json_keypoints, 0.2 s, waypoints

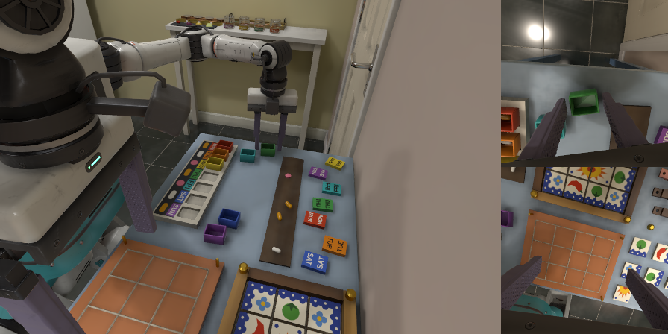R 318 -208 224, 0 0 -100, 0 -100 0, 128. L 440 353 31, 0 -1 -100, 99 11 0, 55. Base. Camera 474 -357 504, -9 78 -62, 99 14 3
{"right": {"points": [317.9, -208.5, 343.7, 317.8, -134.5, 223.7, 317.9, -282.5, 223.7]}, "left": {"points": [440.2, 353.9, 150.7, 477.1, 357.3, 30.6, 402.9, 349.2, 30.8]}, "base": [0.0, 0.0, 0.000]}

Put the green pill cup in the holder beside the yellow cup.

{"right": {"points": [317.6, -208.7, 343.8, 317.6, -134.7, 223.8, 317.6, -282.7, 223.8]}, "left": {"points": [439.9, 353.8, 148.1, 476.8, 357.2, 28.0, 402.5, 349.2, 28.2]}, "base": [-0.2, 0.0, 0.000]}
